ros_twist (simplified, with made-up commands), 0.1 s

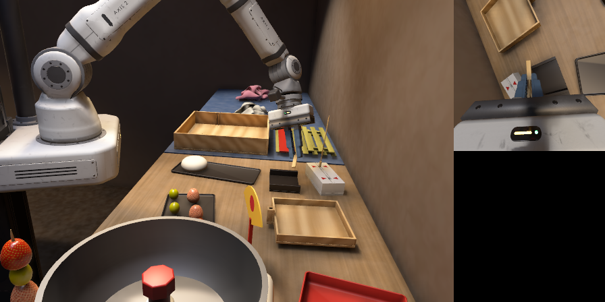R 618 -151 100, 2 -45 -89, -73 61 -32, 8. Camera 222 -904 411, 25 90 -35, 97 -26 3

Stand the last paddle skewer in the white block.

twist: {linear: {x: 0.048, y: -0.017, z: 0.023}, angular: {x: 0.33, y: -0.49, z: -0.38}}
gripper: {position: 0.000}
